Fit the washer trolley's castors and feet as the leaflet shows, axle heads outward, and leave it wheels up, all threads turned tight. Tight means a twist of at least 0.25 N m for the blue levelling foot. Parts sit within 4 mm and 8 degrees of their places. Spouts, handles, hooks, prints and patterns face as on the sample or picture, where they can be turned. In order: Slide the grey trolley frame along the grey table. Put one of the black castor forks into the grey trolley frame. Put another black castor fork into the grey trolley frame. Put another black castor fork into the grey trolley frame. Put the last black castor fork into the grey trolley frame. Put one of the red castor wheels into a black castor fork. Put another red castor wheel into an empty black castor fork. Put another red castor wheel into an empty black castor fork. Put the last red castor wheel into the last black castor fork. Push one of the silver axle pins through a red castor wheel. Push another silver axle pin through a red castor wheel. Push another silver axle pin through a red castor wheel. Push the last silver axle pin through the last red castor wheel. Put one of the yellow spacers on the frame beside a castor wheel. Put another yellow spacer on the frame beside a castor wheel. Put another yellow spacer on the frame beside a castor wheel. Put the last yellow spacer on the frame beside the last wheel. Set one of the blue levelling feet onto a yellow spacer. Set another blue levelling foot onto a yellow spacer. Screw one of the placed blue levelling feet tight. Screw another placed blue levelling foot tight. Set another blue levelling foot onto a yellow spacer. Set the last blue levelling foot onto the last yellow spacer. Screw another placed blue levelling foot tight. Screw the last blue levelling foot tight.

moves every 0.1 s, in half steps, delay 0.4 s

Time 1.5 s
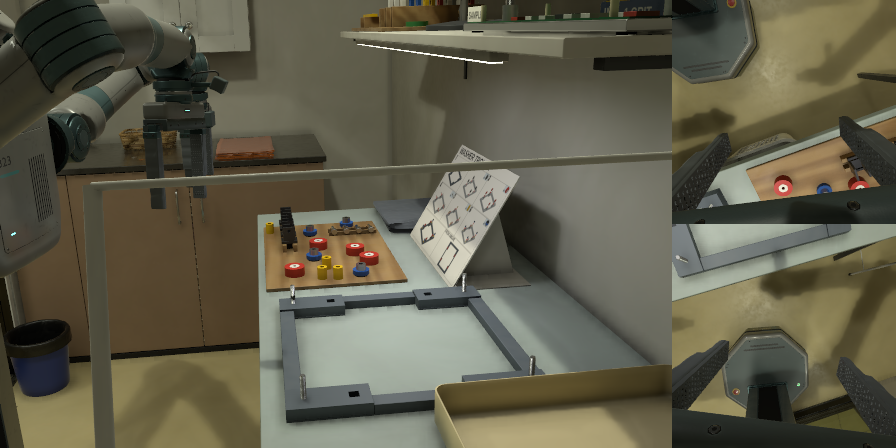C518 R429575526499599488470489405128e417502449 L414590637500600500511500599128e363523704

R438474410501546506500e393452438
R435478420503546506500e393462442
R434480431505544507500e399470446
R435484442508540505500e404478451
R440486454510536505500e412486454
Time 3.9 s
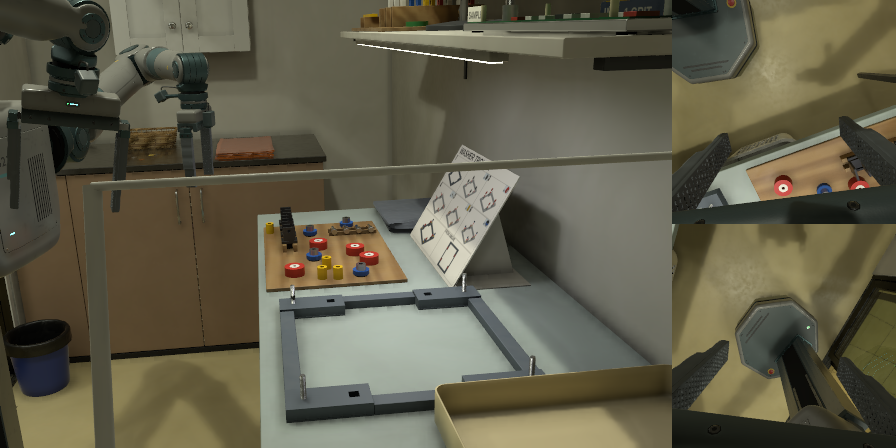C518 R397564481480598502410482459128e360480414 L414590637500600500511500599128e363523704

B541472493
B549467493
B553464492
B553464492
B551465492
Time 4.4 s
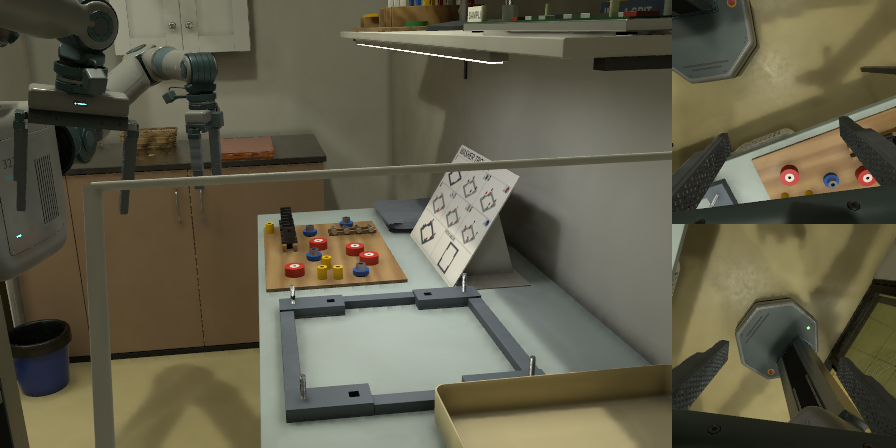C518 R404564474480598502410483460128e365480408 L423590629500600500512500599128e371523698

B546469493
B539474494
B529480495
B518488497
hold
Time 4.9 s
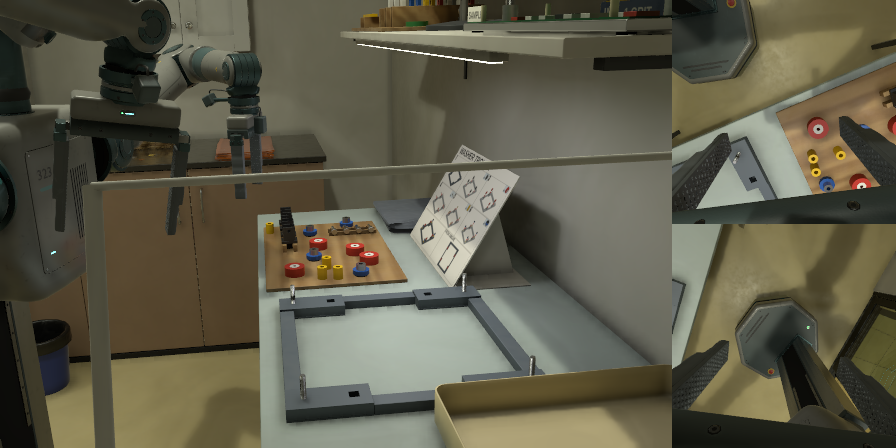C518 R426565452480598503409482462128e386480386 L449590607500600500514500599128e399523676

hold
hold
hold
hold
hold
